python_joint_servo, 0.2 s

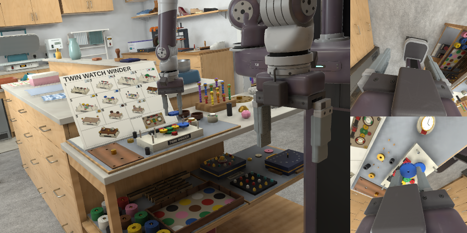R joints 69 26 45 100 -3 9 64, 172 -479 106, -1 -1 -100, -78 63 0, 41. L joints -2 23 27 107 0 23 2, 405 175 195, 0 0 -100, 0 -100 0, 94. Torso joints 787. Base. Camera 842 469 401, -56 -79 -26, -79 60 -10
right.servo_j([1.198, 0.455, 0.788, 1.739, -0.059, 0.155, 1.110])
right.gripper.move(0.041)
left.servo_j([-0.039, 0.401, 0.464, 1.868, -0.002, 0.409, 0.041])
left.gripper.move(0.094)
torso.move(0.787)
base.move(0.000, 0.000, 0.000)

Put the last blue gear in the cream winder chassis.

right.servo_j([1.035, 0.480, 0.766, 1.714, -0.002, 0.179, 1.287])
right.gripper.move(0.031)
left.servo_j([-0.038, 0.401, 0.464, 1.867, 0.000, 0.410, 0.038])
